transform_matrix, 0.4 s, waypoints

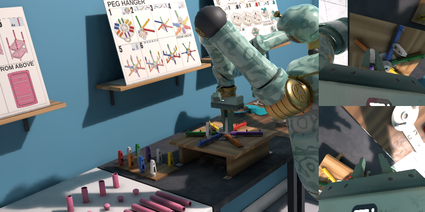R 468 -213 190, 1 -1 -100, -54 -84 0, 40. L 380 159 154, 0 2 -100, 100 -3 0, 11. Base. Camera -442 1325 610, 68 -69 -24, -72 -69 -9
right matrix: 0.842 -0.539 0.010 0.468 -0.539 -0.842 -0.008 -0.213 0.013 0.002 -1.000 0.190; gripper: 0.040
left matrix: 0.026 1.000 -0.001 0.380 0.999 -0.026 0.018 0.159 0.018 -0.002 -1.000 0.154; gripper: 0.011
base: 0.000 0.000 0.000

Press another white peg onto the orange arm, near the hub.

right matrix: 0.842 -0.539 0.010 0.469 -0.539 -0.842 -0.008 -0.213 0.013 0.001 -1.000 0.190
left matrix: 0.026 1.000 -0.005 0.373 1.000 -0.026 0.002 0.143 0.002 -0.005 -1.000 0.155; gripper: 0.000
